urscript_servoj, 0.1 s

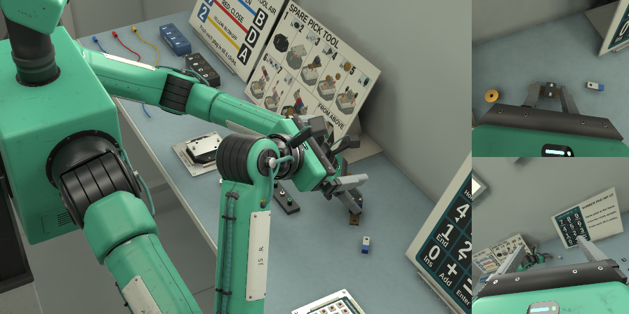R joints 11 65 45 138 80 -87 -135, 434 -426 1359, 90 18 -40, 4 -94 -34, 110. L joints 58 2 -74 73 -145 59 33, 687 -162 916, 49 -38 -79, -60 -80 0, 40. Torso joints 725. Base. Camera -122 -1189 2125, 33 69 -64, 89 -45 -2
servoj([0.1989, 1.1387, 0.7799, 2.4052, 1.4042, -1.5245, -2.3525]) # right
rq_move(0) # right
servoj([1.0055, 0.0415, -1.2885, 1.2744, -2.5235, 1.0346, 0.5751]) # left
rq_move(162) # left
set_torso([0.725])
set_base([0.000, 0.000, 0.0000])

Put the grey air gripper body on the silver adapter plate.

servoj([1.0020, 0.0461, -1.2872, 1.2796, -2.5275, 1.0278, 0.5773]) # left
rq_move(255) # left
